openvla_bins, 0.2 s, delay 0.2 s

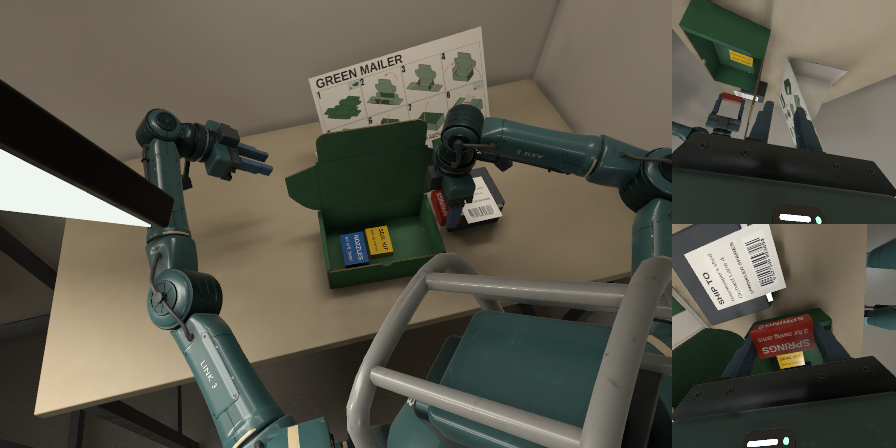R 221 -37 898, 7 57 82, 14 81 -58, 74. L -146 -123 892, 75 17 64, -32 -75 58, 30. Base. Camera 857, -7 -57 -82

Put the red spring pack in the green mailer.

105 132 129 128 128 128 167 128 128 128 128 128 128 69 128 128 128
